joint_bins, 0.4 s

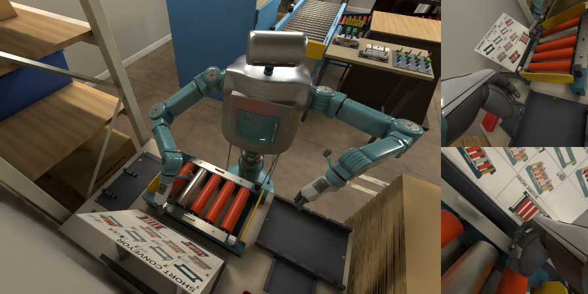R joints 59 47 -61 96 34 -69 57, 583 -282 72, 1 -1 -100, 98 -17 1, 6, tips 15 32 105, 21 62 107, 6 44 72. L joints 102 68 -87 114 93 -58 2, 479 241 247, 0 -1 -100, -71 70 -1, 20, tips 15 -29 125, 21 -64 125, 4 -64 125. Torso joints 306. Base. Camera 897 58 941, -62 -20 -76, -31 95 1

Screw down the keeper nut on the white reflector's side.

128 128 128 128 128 128 128 0 128 133 128 128 122 127 128 128 128 128 128 128 128 128 128 128 53 128 128 128 128 128 128 128 128 128 128 128 128 128
